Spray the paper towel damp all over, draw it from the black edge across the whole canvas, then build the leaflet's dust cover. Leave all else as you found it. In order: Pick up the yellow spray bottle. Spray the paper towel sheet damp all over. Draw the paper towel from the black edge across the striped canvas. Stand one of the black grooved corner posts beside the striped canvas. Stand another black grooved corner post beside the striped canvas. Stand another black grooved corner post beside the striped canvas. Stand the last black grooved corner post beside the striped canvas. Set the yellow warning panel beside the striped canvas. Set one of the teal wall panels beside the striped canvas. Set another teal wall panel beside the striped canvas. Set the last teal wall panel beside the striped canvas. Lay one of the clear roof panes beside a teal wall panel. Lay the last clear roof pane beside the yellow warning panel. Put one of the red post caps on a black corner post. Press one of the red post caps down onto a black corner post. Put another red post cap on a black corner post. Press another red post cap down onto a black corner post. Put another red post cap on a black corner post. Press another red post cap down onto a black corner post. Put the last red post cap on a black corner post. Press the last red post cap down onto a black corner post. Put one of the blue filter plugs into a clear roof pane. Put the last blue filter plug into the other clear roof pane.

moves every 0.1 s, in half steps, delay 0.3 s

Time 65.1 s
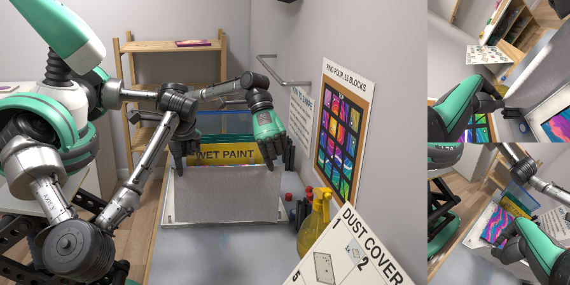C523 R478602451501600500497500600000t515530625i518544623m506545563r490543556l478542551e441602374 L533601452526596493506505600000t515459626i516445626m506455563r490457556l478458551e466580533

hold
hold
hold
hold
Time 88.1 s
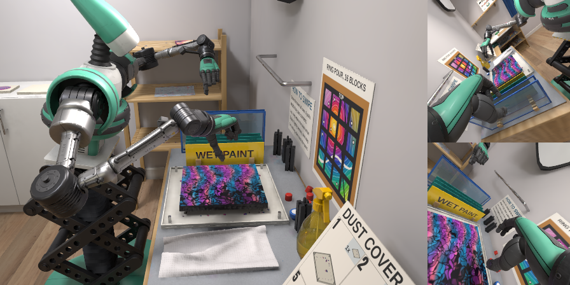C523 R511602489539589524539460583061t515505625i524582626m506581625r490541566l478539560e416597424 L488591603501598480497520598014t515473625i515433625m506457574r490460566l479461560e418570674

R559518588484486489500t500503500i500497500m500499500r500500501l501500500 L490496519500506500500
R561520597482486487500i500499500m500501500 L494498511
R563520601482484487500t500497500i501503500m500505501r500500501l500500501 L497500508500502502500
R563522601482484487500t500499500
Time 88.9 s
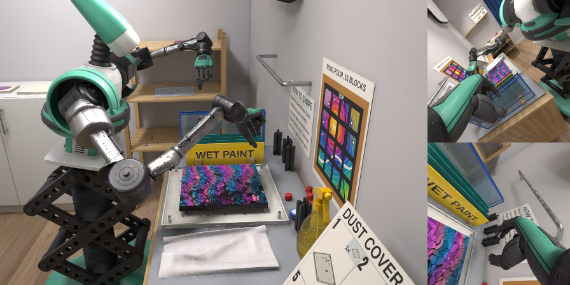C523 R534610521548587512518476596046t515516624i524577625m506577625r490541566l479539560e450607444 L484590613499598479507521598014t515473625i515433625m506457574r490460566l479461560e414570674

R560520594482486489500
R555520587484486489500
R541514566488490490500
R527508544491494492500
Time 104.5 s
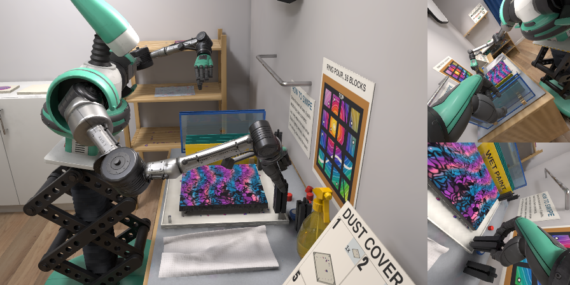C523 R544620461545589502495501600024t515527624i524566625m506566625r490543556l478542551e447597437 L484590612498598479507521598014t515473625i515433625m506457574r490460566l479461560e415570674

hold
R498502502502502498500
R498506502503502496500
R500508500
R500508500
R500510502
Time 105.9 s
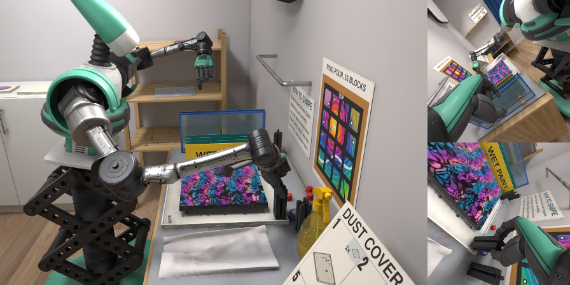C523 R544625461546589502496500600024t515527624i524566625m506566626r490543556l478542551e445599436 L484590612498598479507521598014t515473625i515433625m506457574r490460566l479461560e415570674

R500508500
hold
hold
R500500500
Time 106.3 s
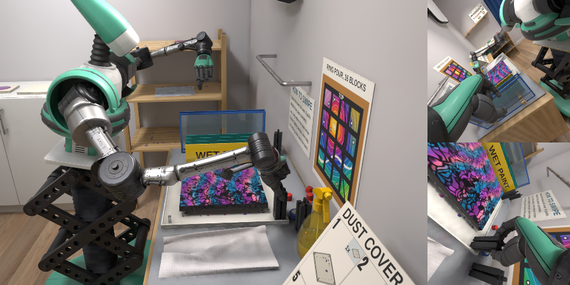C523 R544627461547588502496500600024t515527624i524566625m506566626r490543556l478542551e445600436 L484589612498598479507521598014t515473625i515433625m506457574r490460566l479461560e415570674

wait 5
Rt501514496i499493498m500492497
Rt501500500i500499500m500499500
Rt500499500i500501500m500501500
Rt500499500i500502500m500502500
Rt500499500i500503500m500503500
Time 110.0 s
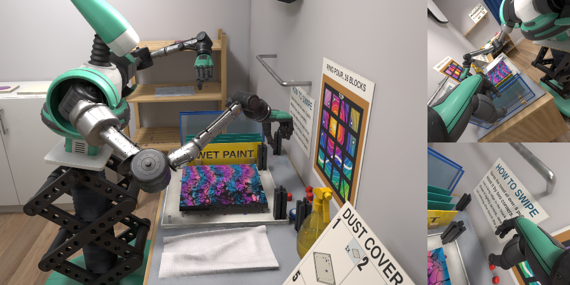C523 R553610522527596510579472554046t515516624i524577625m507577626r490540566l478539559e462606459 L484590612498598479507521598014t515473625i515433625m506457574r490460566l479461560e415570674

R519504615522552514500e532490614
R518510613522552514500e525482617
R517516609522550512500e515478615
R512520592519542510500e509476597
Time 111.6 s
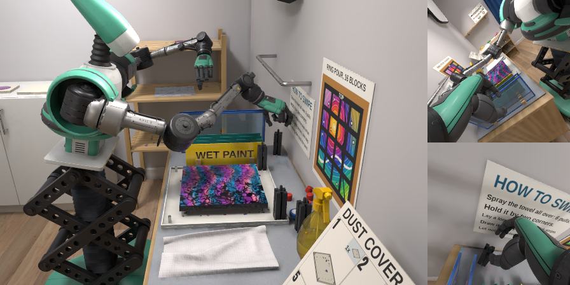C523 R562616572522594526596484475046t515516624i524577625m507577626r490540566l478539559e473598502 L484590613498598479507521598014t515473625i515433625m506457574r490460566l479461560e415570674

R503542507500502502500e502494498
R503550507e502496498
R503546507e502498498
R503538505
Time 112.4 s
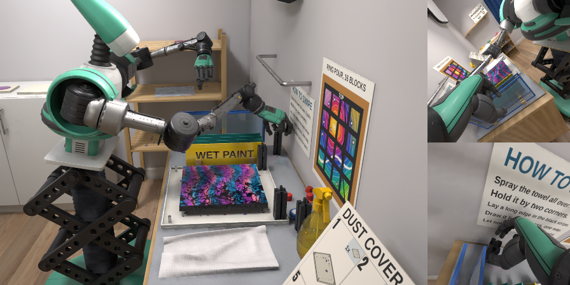C523 R562627573521594526595486474046t515516624i524577625m507577626r490540566l478539559e474597502 L484590613498598479507521598014t515473625i515433625m506457574r490460566l479461560e415570674

hold
Rt500503500i500497500m500496500
Rt500506500i500495500m500494500
Ri500495500m500494500
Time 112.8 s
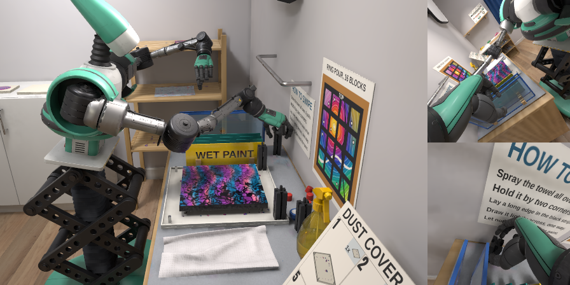C523 R563629574521594526595486474046t515516624i524577625m507577626r490540566l478539559e473598502 L484590613498598479507521598014t515473625i515433625m506457574r490460566l479461560e415570674

Rt500505500i500495500m500494500
Rt500504500i500495500m500494500
Rt500504500i500495500m500494500
Rt500504500i500495500m500494500
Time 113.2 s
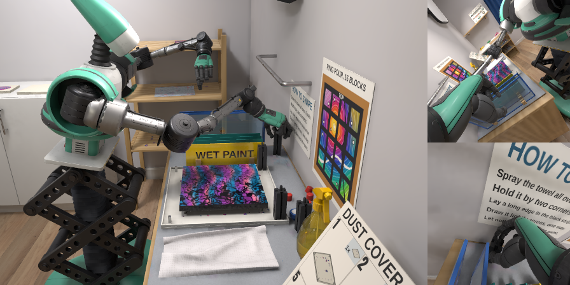C523 R563629574521594526595486474035t515522624i524572625m506571626r490540566l478539559e473598502 L484590613498598479507521598014t515473625i515433625m506457574r490460566l479461560e415570674

Rt499500500i500495500m500499499
Rt500502500i500499500m500498499
Rt501513497i499496499m499494498r500500499l500501499
Rt502525493i499492497m499489496r500500497l501501498
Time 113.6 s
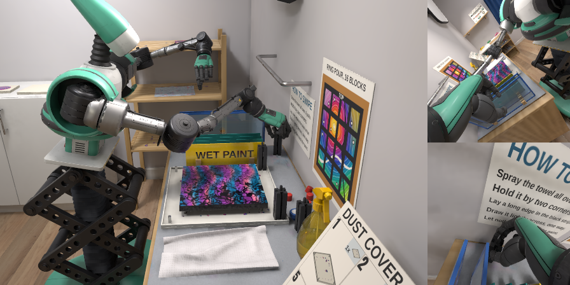C523 R563629574521594526595486474027t515524625i524567626m507566626r490540566l478539559e473598502 L484590613498598479507521598014t515473625i515433625m506457574r490460566l479461560e415570674

Rt503530490i498487496m499485494l501501497
Rr500500497
Ri498486496m500484494r500500497l501500498
Rr500500497l500500498
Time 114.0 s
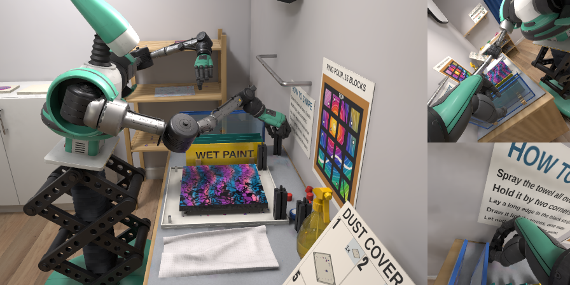C523 R563629574521594526595486474024t516526624i524566625m506565626r490540564l479540557e473598502 L484590613498598479507521598014t515473625i515433625m506457574r490460566l479461560e415570674

Rt502529490r500500497l500500498
hold
R498494500r500501497l500501498
R491466494500498500500
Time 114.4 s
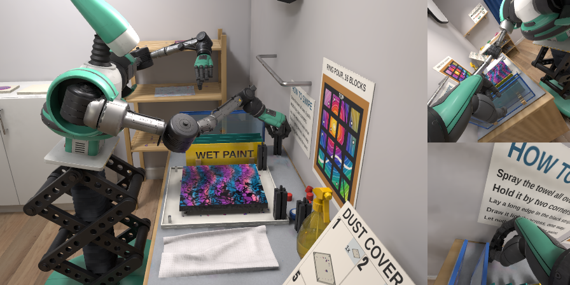C523 R563629574521594526595486474024t516526625i523565625m507564626r490540561l479540555e473598502 L484590613498598479507521598014t515473625i515433625m506457574r490460566l479461560e415570674

R484432489500492500500
R470404484500484500500r500501498l500501498e512476457
R457396480500476500500e512474445
R438406472500464502500
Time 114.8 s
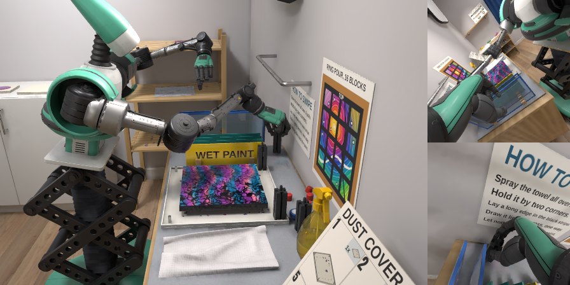C523 R561622573521594527596486476024t516526625i523565625m507564626r490541558l478541552e474597500 L484590613498598479507521598014t515473625i515433625m506457574r490460566l479461560e415570674

R421428467499454504500r500502499
R411452463497448504500
R406472460498444502500
R402488460500442502500
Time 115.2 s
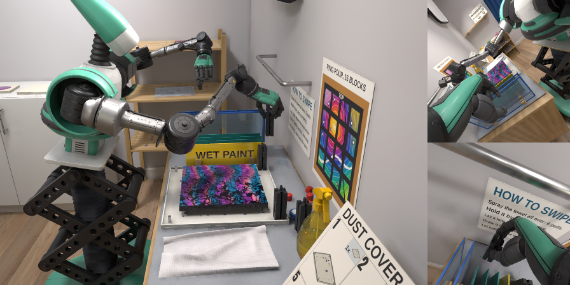C523 R551605569515594530599486495024t516526625i523565625m507564626r490542556l478542551e475594490 L484590613498598479507521597014t515473625i515433625m506457574r490460566l479461560e414569674

R399496461499442504500e470518419
R401500461499442504500
R403500462499442504500
R401500461499442504500
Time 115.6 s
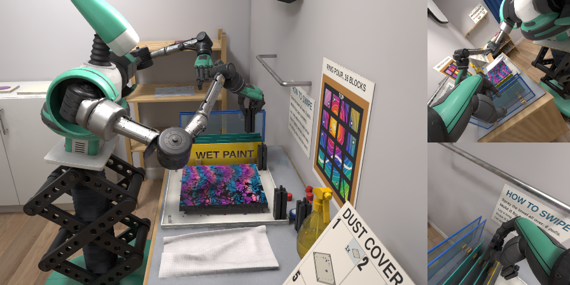C523 R530600561502595532593486534024t516526625i523565625m507564626r490543556l478542551e471598473 L484590613498598479507521597014t515473625i515433625m506457574r490460566l479461560e414569674

R401500463499442506500
R401500463499442506500
R401500463499442504500
R401504463499442504500
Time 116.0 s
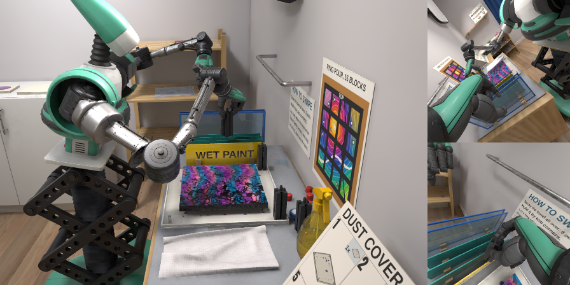C523 R509600553488595529572488568024t516526625i523565625m507564626r490543556l478542551e465601459 L484590613498598479507521597014t515473625i515433625m506457574r490460566l479461560e414570674

R401508463499442504500
R401518463499442504500
R403532464499444504500
R416556470499452504500
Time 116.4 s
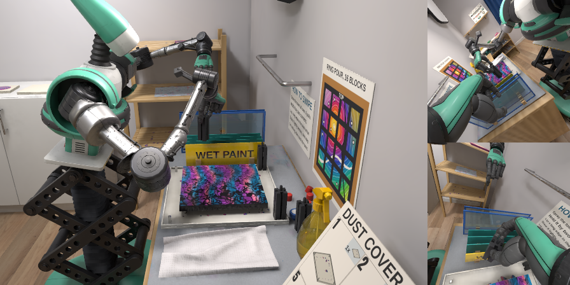C523 R488601545476595520539490592024t516526625i523565625m507564626r490543556l478542551e459603452 L484590613498598479507521598014t515473625i515433625m506457574r490460566l479461560e414570674

R433574477499462504500
R458572486499474504500
R479552492
R492532497500496502500
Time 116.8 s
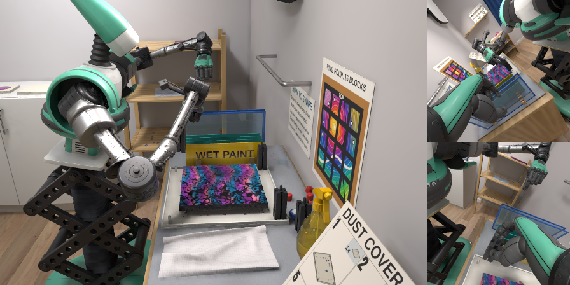C523 R469610538470595509504491600024t516526625i523565625m507564626r490543556l478542551e452607447 L484590613498598479507521598014t515473625i515433625m506457574r490460566l479461560e414570674

R496518499500498500500
R500508500
R500504500
hold
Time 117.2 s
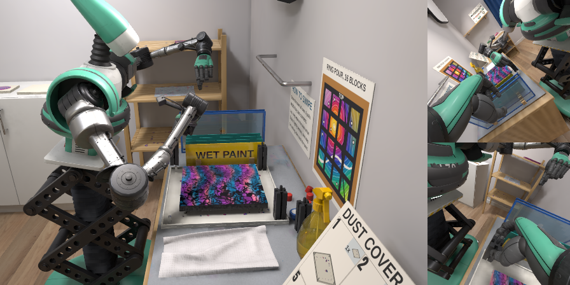C523 R465620536467594506495492600024t516526625i523565625m507564626r490543556l478542551e445611445 L484590612498598479507521598014t515473625i515433625m506457574r490460566l479461560e414570674

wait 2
R500500500500500498500
R500502498503502494500
R501504496505504493500
R501508496
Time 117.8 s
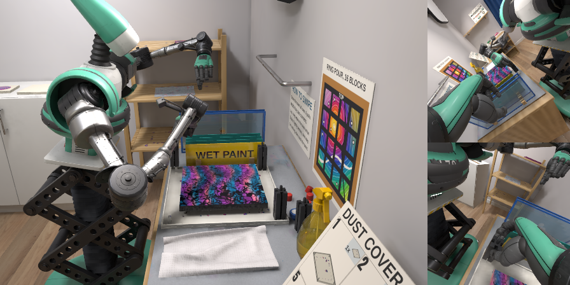C523 R465621537468594506495492600024t516526625i523565625m507564626r490543556l478542551e445611444 L484590613498598479507521598014t515473625i515433625m506457574r490460566l479461560e414570674

R500510498
R500510500t501529489i499488496
R500510500
R500510500
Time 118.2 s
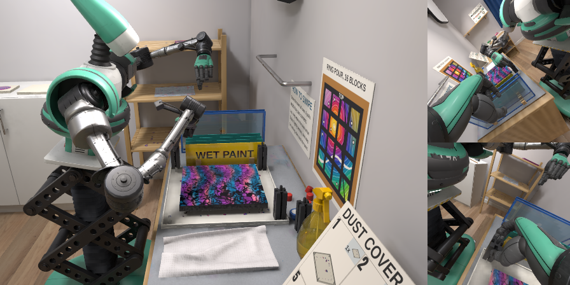C523 R465622536471595509496489599024t516526625i523565625m507564626r490543556l478542551e443612443 L484590612498598479507521598014t515473625i515433625m506457574r490460566l479461560e414570674

R498510500
R498510500
R500510500
R500510500
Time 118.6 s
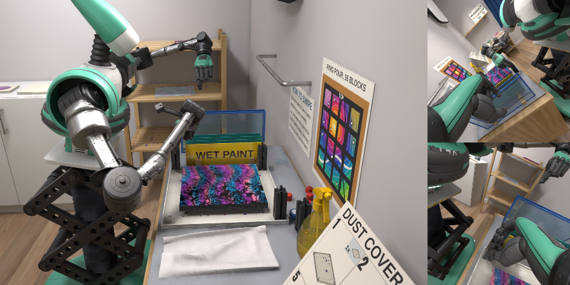C523 R465624536471595509496489599024t515526624i524565625m507565626r490543556l478542551e442612442 L484590613498598479507521598014t515473625i515433625m506457574r490460566l479461560e414570674

R500510500
R500510500
R500506500
Rt503529490m498484493
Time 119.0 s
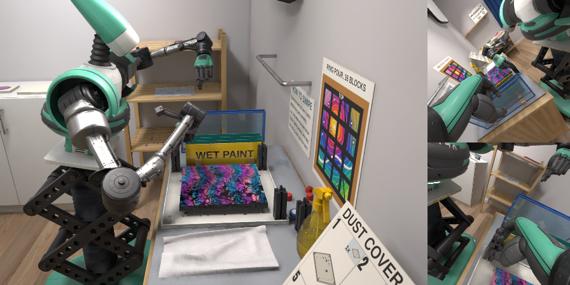C523 R465627536471595509496489599024t514526624i524565625m507565626r490543556l478542551e441613442 L484590613498598479507521598014t515473625i515433625m506457574r490460566l479461560e414570674

R500500500
hold
hold
hold
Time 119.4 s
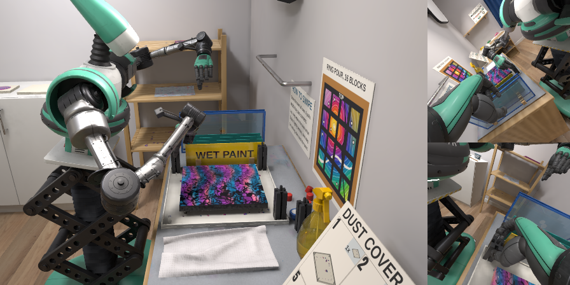C523 R465628536471595509496489599024t515526624i524565625m507565626r490543556l478542551e440613442 L484589612498598479507521598014t515473625i515433625m506457574r490460566l479461560e414570674

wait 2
Rt501515496i499494498m500492497
Rt499500500i500499500m500499500
Rt500499500i500501500m500501500
Rt500499500i500502500m500502500
R500500498t500499500i500502500m500502500
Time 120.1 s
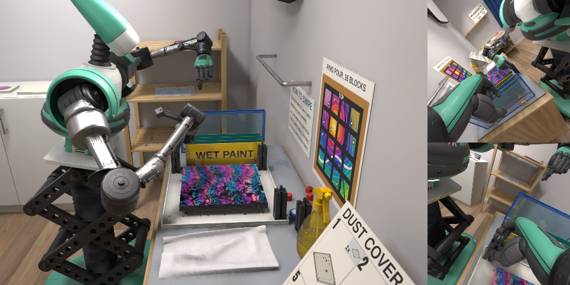C523 R465627536471595509496489599025t515525624i524566625m506565626r490543556l478542551e440613442 L484590613498598479507521598014t515473625i515433625m506457574r490460566l479461560e414570674

Rt500498500i500503500m500503500
Rt500493499i500508500m500509499r500498504l500499503
Rt500494500
Rt500497500r500498507l501498506
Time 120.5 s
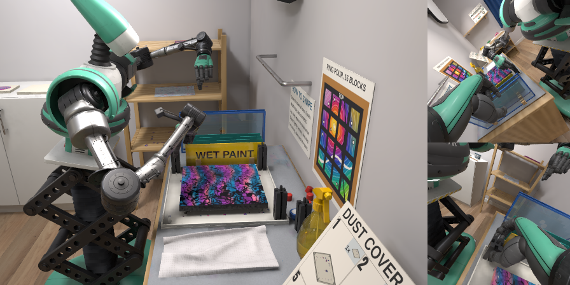C523 R465628536471595509496489599030t515523625i524568625m506568626r490543556l478542551e440613442 L484590612498598479507521598014t515473625i515433625m506457574r490460566l479461560e414570674

Ri500501500l501499503
hold
Rr500500502l500500502
Rm500499500r500500502
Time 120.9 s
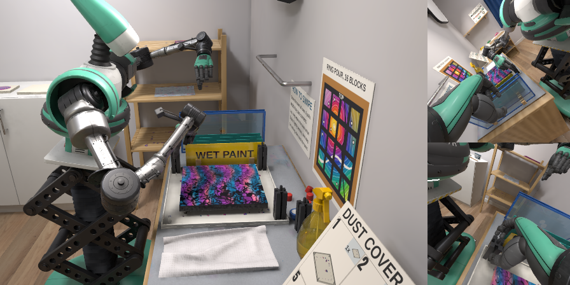C523 R465628536471595509496489599043t515517624i524575625m506576625r490541562l478540555e440613442 L484590613498598479507521598014t515473625i515433625m506457574r490460566l479461560e414570674

hold
Rr500500502l500500502
R500494500 L498492500
R498478500e495484505 L498478500e500490498
R498460500e490466508 L496460499500500498500e501478496
R498448502500500498500e488454510 L496448499e503472494
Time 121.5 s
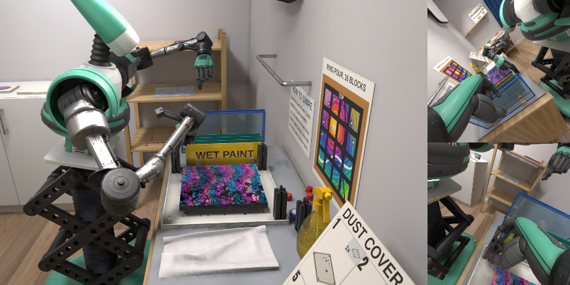C523 R465627536471595509496489599042t515518624i524575625m506575625r490540566l478539559e440613442 L484589613498598479507521598014t515473625i515433625m506457574r490460566l479461560e414570674

R496450501e490456510 L496448499e511478494
R500454500e492458509 L502454500e514486490
R502466500e490462508 L504468499502502502500e514494488
R502482500500500502500e486472508 L504484499e512504488
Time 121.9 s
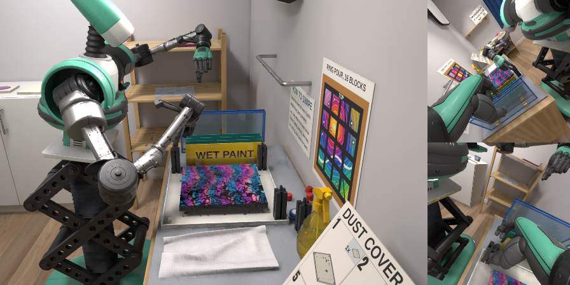C523 R465619536472596509496489599042t515518624i524575625m506575625r490541566l478539559e439607443 L483580612500598479507521597014t515473625i515433625m506457574r490460566l479461560e415566674

R500496500 L502498498e508512491
Le503512496
hold
hold
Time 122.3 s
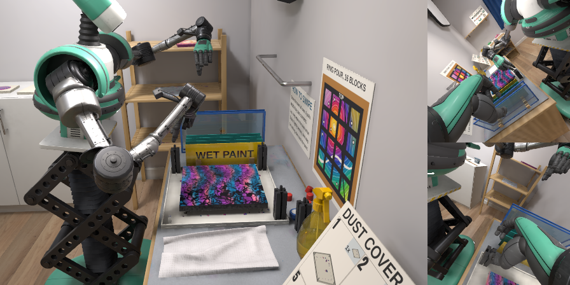C523 R465612536471595509496489599042t515518624i524575625m506575625r490541566l478539559e437599445 L484574612499598479508521597014t515473625i515433625m506457574r490460566l479461560e418564672

R505498495500502500500i500501500m500501500
R522498478498510500500t500498500i500502500m500502500
R545500455496520497500
R569500435495530495500
